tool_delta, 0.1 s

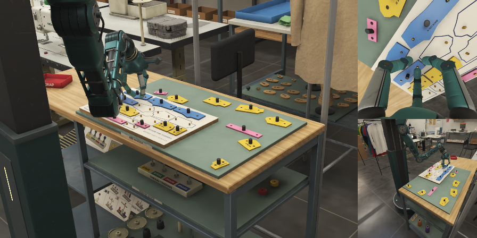R -184 653 1664, 6 99 9, -53 10 -84, 24, tips 0 -21 153, 17 10 152, -17 10 152. Base. Camera 725, -2 42 91, 100 5 0

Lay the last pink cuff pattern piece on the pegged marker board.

R498431506495499499500t500500500i500500500m500500500 B500500500
